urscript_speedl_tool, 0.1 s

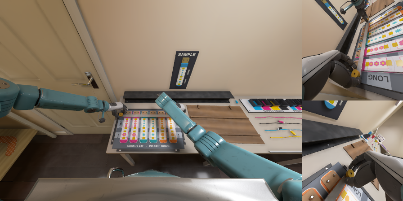R 175 591 373, 5 100 1, 98 -5 19, 28, tips 15 26 125, 24 68 125, 7 70 125. L -206 591 374, 4 100 4, -75 6 -66, 30, tips 16 -23 124, 24 -67 125, 6 -68 126. Base. Head 0 50. Camera 628, 0 77 64, 100 0 0

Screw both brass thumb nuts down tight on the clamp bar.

speedl(in_tool([0.000, 0.000, 0.000, 0.00, 0.04, -0.54]), a=5) # right
rq_move(174) # right
set_thumb([0.000, 0.000, 0.000]) # right
set_index([0.000, 0.000, 0.000]) # right
set_middle([0.000, 0.000, 0.000]) # right
speedl(in_tool([-0.007, 0.004, -0.003, 0.00, -0.05, -0.54]), a=5) # left
rq_move(175) # left
set_thumb([0.000, 0.000, 0.000]) # left
set_index([0.000, 0.000, 0.000]) # left
set_middle([0.000, -0.012, 0.000]) # left
set_base([0.000, 0.000, 0.00])
set_head([0.00, 0.00])
